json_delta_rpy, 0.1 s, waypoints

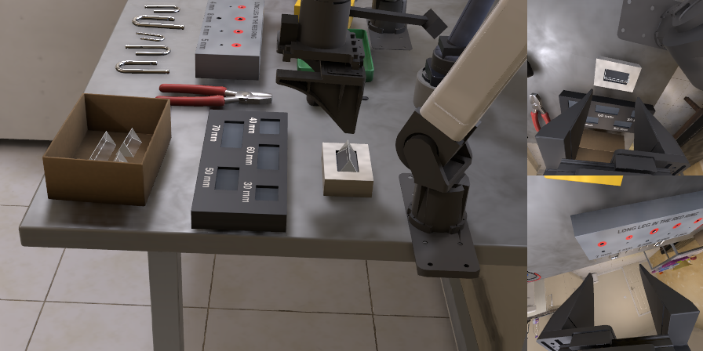R 299 -319 112, 68 26 -69, -20 97 16, 75. L 168 214 96, 5 0 -100, 0 100 0, 69. Camera 259 1107 564, 1 -84 -54, -100 -3 3

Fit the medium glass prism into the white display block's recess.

{"left": {"position": {"x": 0.4, "y": 0.2, "z": 12.9}, "rotation": {"roll": 0.2, "pitch": 0.4, "yaw": 0.1}}}
